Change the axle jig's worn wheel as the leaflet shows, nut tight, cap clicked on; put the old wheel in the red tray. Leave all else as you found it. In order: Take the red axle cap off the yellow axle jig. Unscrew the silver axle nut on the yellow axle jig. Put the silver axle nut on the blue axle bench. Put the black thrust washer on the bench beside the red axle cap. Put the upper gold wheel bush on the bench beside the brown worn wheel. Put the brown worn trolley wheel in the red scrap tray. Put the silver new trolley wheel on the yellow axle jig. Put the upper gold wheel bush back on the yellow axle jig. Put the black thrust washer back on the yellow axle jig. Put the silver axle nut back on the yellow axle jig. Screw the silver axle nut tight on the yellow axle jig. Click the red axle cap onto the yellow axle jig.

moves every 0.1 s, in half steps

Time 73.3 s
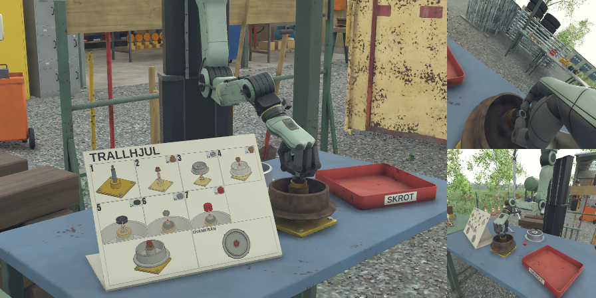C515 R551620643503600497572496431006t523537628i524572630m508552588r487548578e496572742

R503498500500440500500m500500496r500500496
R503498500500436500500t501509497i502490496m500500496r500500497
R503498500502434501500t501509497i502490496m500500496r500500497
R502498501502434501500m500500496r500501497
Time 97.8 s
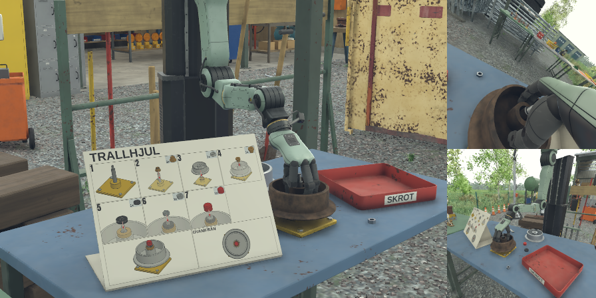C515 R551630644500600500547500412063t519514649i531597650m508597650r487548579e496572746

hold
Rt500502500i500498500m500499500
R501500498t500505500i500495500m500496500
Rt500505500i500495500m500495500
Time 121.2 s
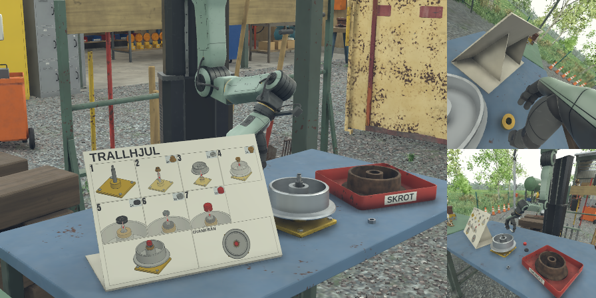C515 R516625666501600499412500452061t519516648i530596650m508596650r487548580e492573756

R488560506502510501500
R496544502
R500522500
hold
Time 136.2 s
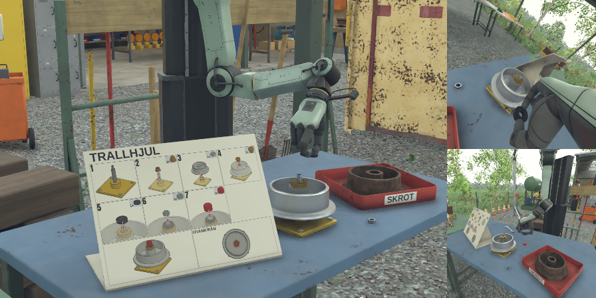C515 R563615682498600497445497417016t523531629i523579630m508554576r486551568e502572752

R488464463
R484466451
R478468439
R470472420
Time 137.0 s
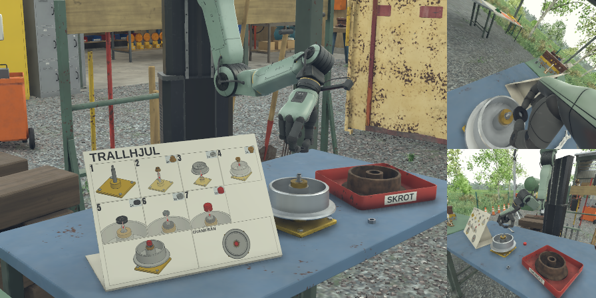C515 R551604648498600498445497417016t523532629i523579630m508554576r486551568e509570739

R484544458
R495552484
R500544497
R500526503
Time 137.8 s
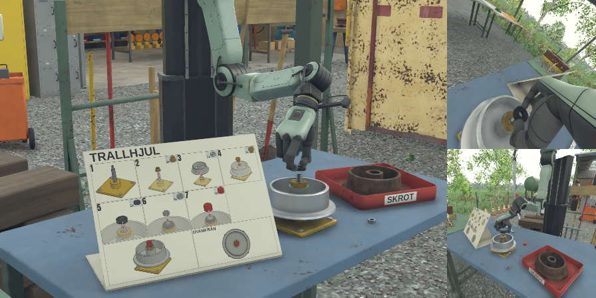C515 R550615644498600497445496417016t523532629i523579630m508554576r486551568e508570738

R503516502
R502518501
R500518500
R500518500
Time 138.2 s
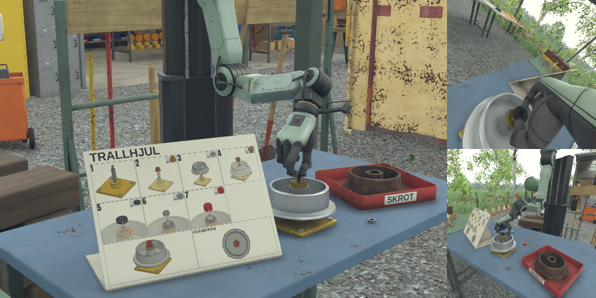C515 R550619644498600497445496417016t523532629i523579630m508554576r486551568e508570738

R499516502
R500516500
R502516501
hold
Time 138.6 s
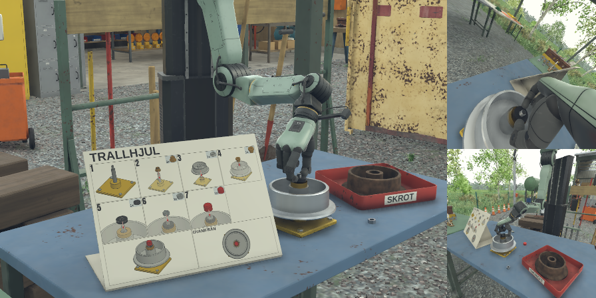C515 R550623644498600497445496417016t523532629i523580630m508554576r486551568e508570738

R500502500
R500500500
hold
Rt500508497i501492497
Rt500503499i500497499
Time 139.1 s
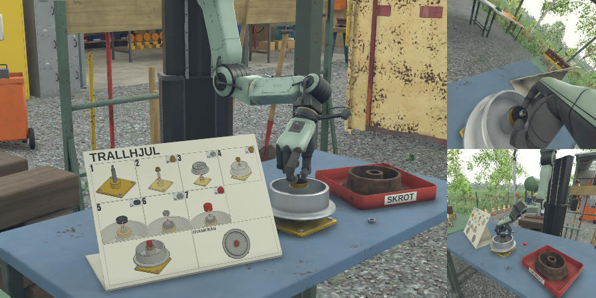C515 R550623644498600497445497417016t523532629i523580630m508554576r486551568e508570739

Rt500499500i500501500
hold
Rt500498500
Ri500501500
R500498500t500496500i500503500
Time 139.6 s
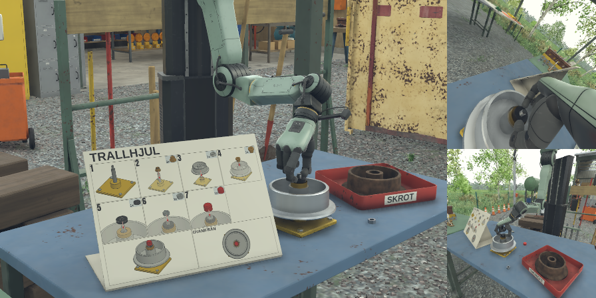C515 R550623644498600497445497417019t523530629i523582631m508554576r486551568e508570739

R500478500
R500454500t500498500m500499503r500499502
R506440499500498500500t500501500m500499507r500499506
R511438498500492500500m500500507r500497508
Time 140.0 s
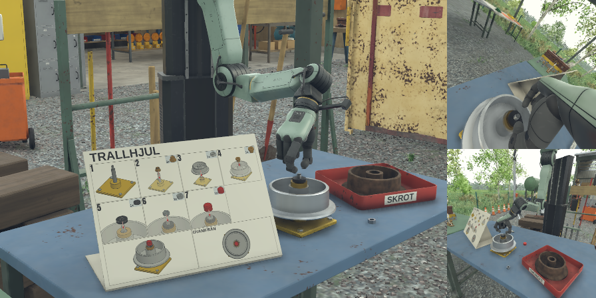C515 R550614644498600497445496416023t523527629i523584631m508553579r486550570e508570738

R534462495500474500500m500500507r500498508
R556492492500454500500i499500500m500499506r500499506
R577518490500438500500m500499505
R592534491500428500500
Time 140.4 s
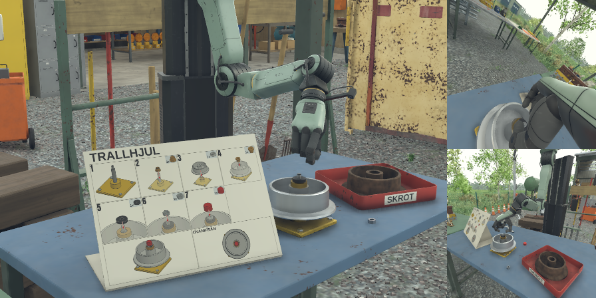C515 R562611643499600497474497403021t523528629i522584631m508552588r486548579e509569738

R598538496501424498500m500500502
R600538500500424497500
R599538504498426496500
R595540506500428497500
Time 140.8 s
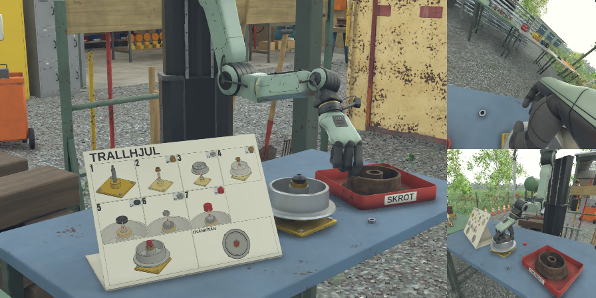C515 R584619643500600497531497405021t523528629i522584631m508552590r486549579e512568735

R581552508500440497500
R562568507499454494500
R535586504501472496500
R512596501
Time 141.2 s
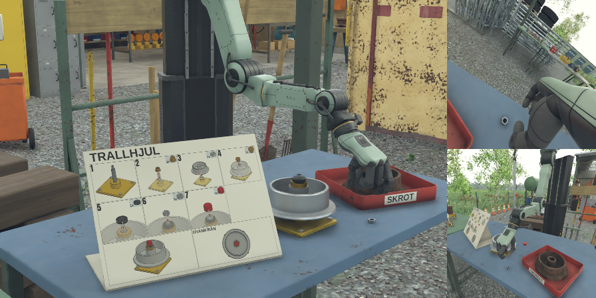C515 R598634644501600498562498422021t523528629i522584631m508552590r486549579e517565729

R502580501
R496558502
R497530500
hold
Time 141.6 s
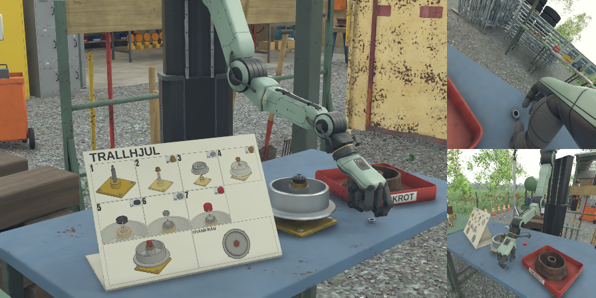C515 R598647644502600498563497422021t523528629i522584631m508552590r486549579e519564727

hold
hold
R508514499498504499500t499501500i500498500
R515526496498508499500t499503500
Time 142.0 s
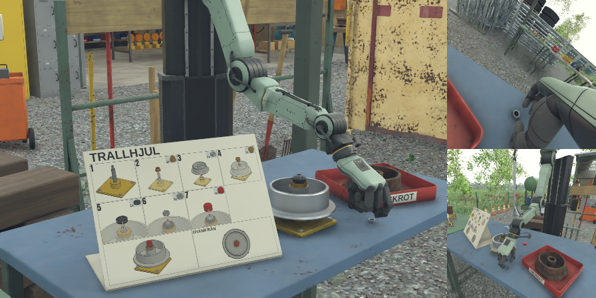C515 R599648644503600497562496421021t522528629i522584631m508552590r486549579e520563726

R511530498t500506498i501495498m500500498r500500499
R506526499499502502500t500501500i500498500m500501500r500500501
R500516500t500501500m500500501r500500501
R500504500t501504499i501494498m500500499r500500499
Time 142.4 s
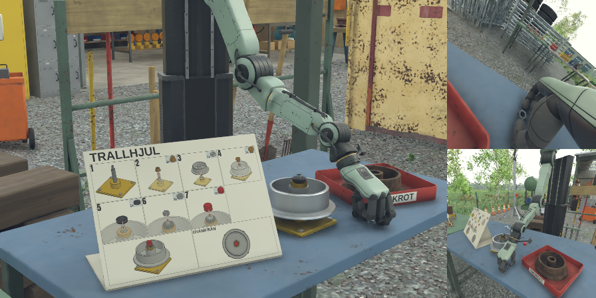C515 R601653644502600497560496420016t522532628i523580630m508553589r486549580e523561724

Rt501510497i502489496m500500496r500500496
Rm500500496
Rt499497502i499502502m500500502r500500502
Rt500496502i499502502r500500503
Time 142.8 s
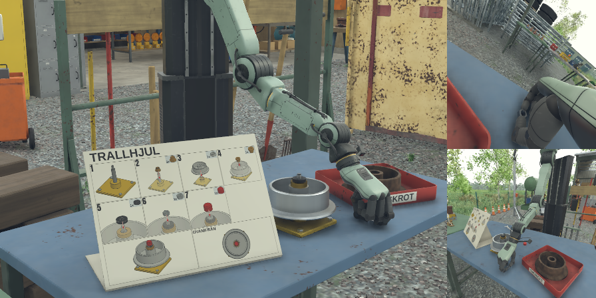C515 R600653644502600497560496420006t522538626i524573628m508552587r486548577e523561724

Rt500500501i500499501m500500499r500501500
Rt501505499i501493498m500500496r500500496
Rt500506499i501493498
Rt500507498i501493498m500500496r500500497
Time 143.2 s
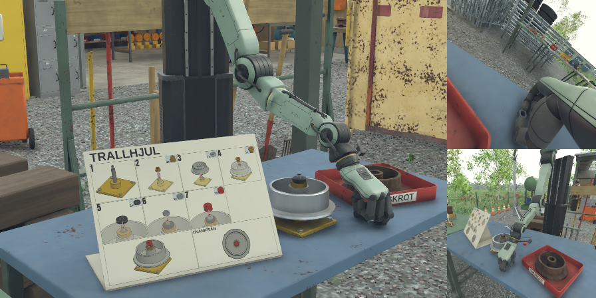C515 R600653644502600497560496420005t523538627i524572629m508552585r486549576e523561724

Rm500500496r500500497
Rt501507498i501493498m500500496r500501497
Rt501507498m500500496r500501497
Rm500500496r500501497
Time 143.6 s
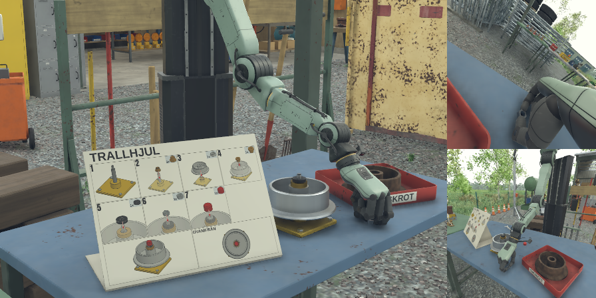C515 R600653644502600497560496420005t522538627i524572630m508552580r486550572e523561724

R498502499r500501497
R498490499m500501498r500501497
R500476500
R500466500t501509497i502492496m500501499r500501498
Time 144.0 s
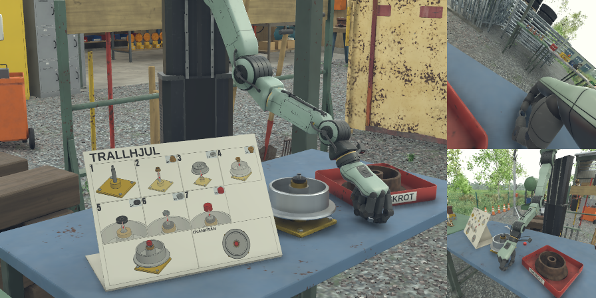C515 R600650644502600497560496420005t522538628i524572630m508553577r486551568e522562725

R499466502
R499468502
R500466500
R501466498
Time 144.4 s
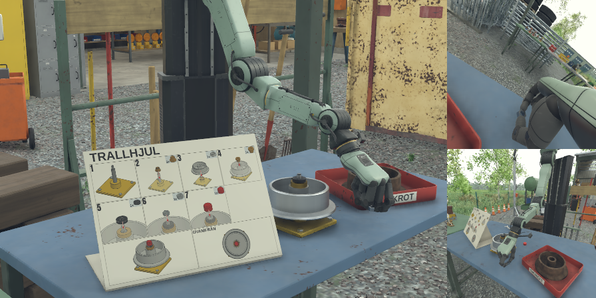C515 R600643644502600496560496420005t522539628i525572630m508554576r486552567e520564727

R500468500
R500468500
R497466500
R496466499
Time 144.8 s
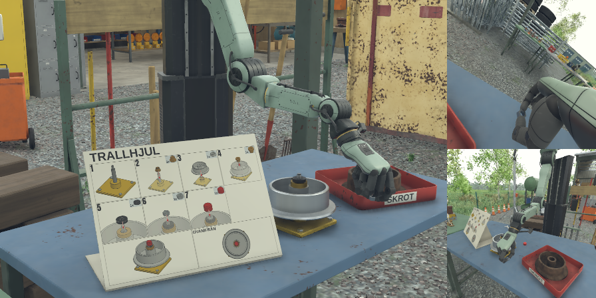C515 R600635644502600497559496420005t522539628i525572630m508554576r486552567e519565729

R493466500500498500500
R488466499500496500500
R484466501501494498500
R480466500500492500500
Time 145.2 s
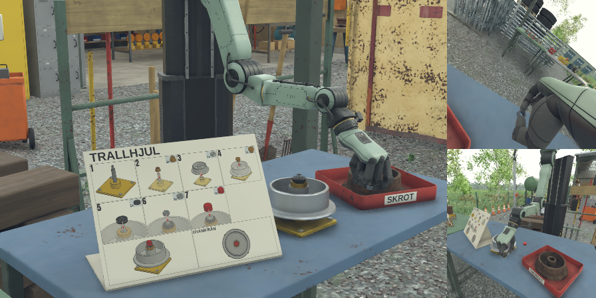C515 R598628644503600497562496421005t522539628i525572630m508554576r486552567e516566730

R471464498502490501500
R458464499502486501500
R444462498500480500500
R424460498500472500500
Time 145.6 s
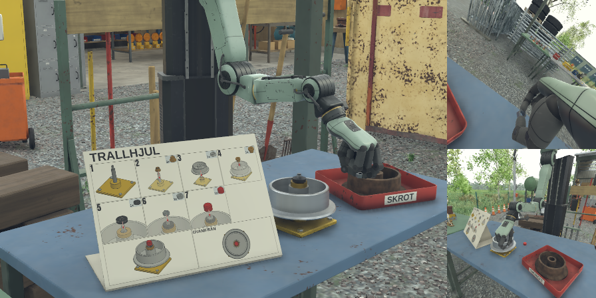C515 R589619644503600497570496429005t522539628i525572630m508554576r486552567e510568732

R405458496502466501500
R397458498502464501500
R395458496503462500500
R395460496503462500500
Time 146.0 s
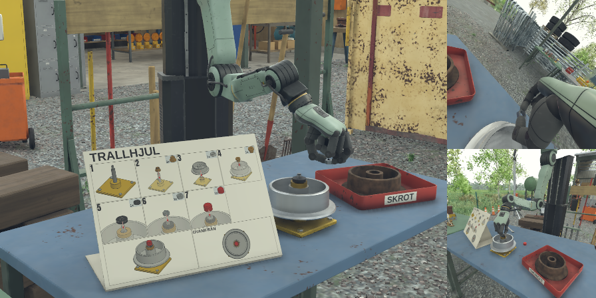C515 R567610643504600497587495450005t522539628i525572630m508554576r486552567e502569733

R402468497502464501500
R431504498503474502500
R461540498503486502500
R484552498
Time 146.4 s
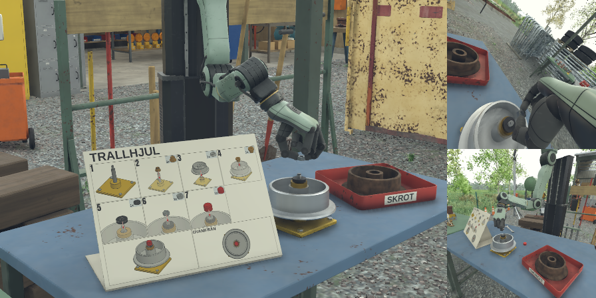C515 R551610643504600498595495468005t522539628i525572630m508554576r486552567e498569730

R497542500
R500522500
R500506500
R500500500
